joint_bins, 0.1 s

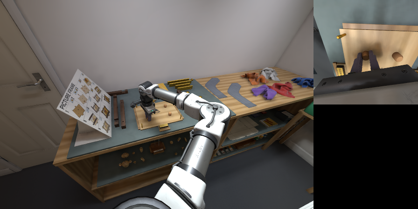R joints 59 96 -97 91 -84 83 -73, 775 -130 877, -1 -1 -100, 97 26 -1, 20. Torso joints 629. Base. Camera 251 -25 1431, 74 -23 -64, -30 -96 0

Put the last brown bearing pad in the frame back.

128 128 128 128 128 128 128 79 128 128 128 128
